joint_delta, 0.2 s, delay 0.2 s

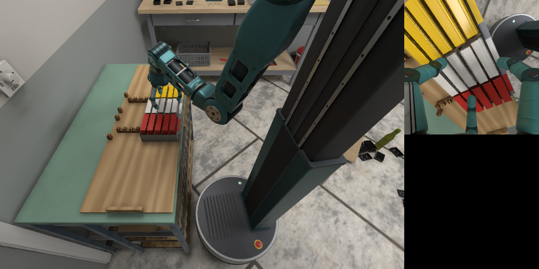R joints 50 11 101 -13 -74 -162, 329 -337 967, -2 0 -100, -36 93 1, 97, tips 0 -56 152, 50 29 152, -50 29 153. Torso joints 832. Base. Camera 259 310 1505, -9 -61 -78, -99 15 -1

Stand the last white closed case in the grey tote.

R552467635511406477497t500501500i499499500m501499500
